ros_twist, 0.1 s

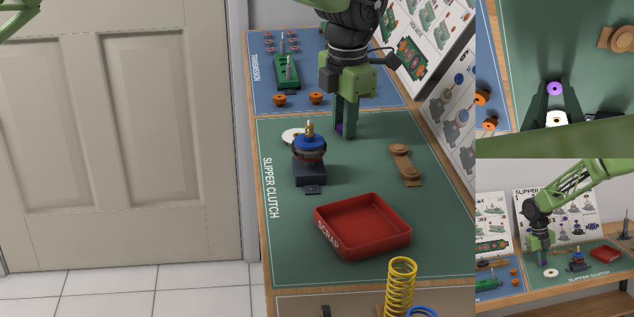R 1074 195 0, 0 0 -100, -8 -100 0, 24. Camera 512 -548 534, 36 77 -53, 89 -46 -6

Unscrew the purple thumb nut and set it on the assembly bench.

twist: {linear: {x: 0.000, y: 0.000, z: 0.000}, angular: {x: 0.00, y: 0.00, z: 0.00}}
gripper: {position: 0.035}
